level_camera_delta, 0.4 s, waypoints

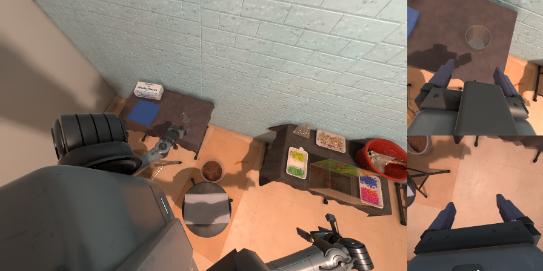R 513 774 -193, 5 100 5, 100 -5 5, 94. L -163 865 389, 12 75 65, 98 0 -19, 94. Base. Camera 997, 0 93 36, 100 0 0

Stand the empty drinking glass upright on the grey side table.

R500500500500500500500 L500493495500500500500
